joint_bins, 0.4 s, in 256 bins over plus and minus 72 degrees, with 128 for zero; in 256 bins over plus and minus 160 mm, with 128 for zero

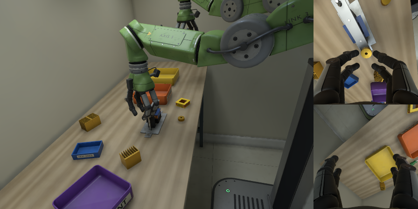R joints 36 -19 87 49 108 162 15, 408 -431 229, 0 0 -100, 55 84 0, 126, tips 18 -74 147, 18 74 147, -18 74 147, -18 -74 147. L joints -15 -25 80 44 37 -120 29, 467 110 95, 3 6 -100, -89 45 0, 32, tips 18 24 147, 18 -24 147, -18 -23 146, -18 23 146. Torso joints 775. Base. Camera 212 621 435, 32 -81 -49, -95 -31 -11

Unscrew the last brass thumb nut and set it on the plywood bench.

128 128 128 128 128 128 128 255 128 128 128 128 128 128 128 128 128 128 128 128 128 132 117 140 131 129 39 65 128 128 128 128 128 128 128 128 128 128 128 128 128 128 128 128
